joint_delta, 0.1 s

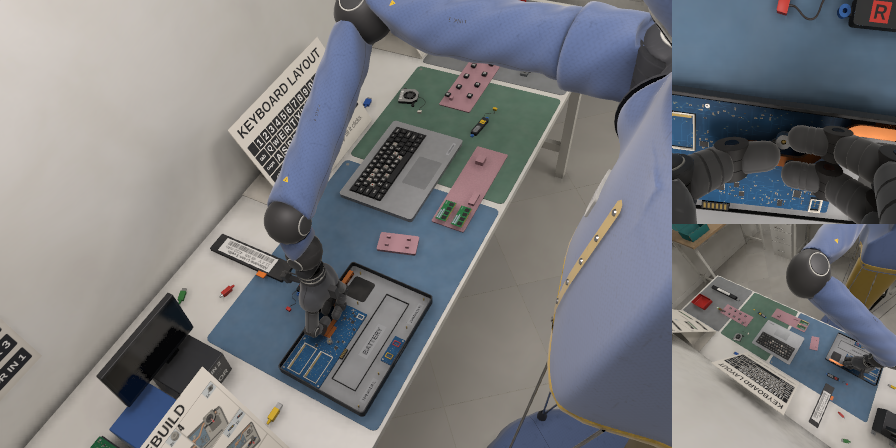R joints 88 19 -121 103 -61 -7 -91, 646 -28 24, -4 -1 -100, -12 -99 2, 3, tips 0 -15 159, 15 12 161, -15 9 159. Torso joints 817. Base. Camera 207 581 1239, 33 -55 -77, -92 -35 -14

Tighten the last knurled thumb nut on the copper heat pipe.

R471524537500490478732497t500502499i500497498m500500500 T503 B500500500
